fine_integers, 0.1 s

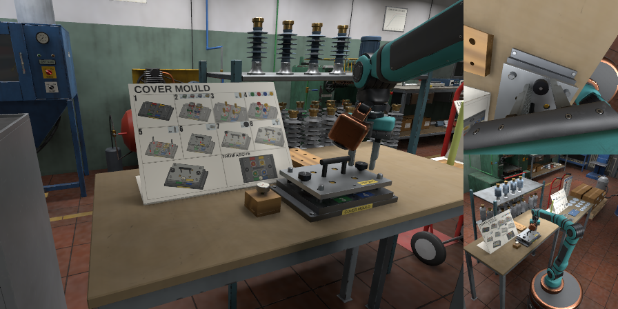R 420 -262 79, 1 0 -100, -95 -30 0, 38. Base. Camera 81 434 315, 75 -60 -30, -62 -78 1
42010,-26233,7896,-25323,18580,-91,3806,0,0,0

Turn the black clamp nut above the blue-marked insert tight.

42012,-26235,7893,-28408,13410,63,3806,3,-6,0
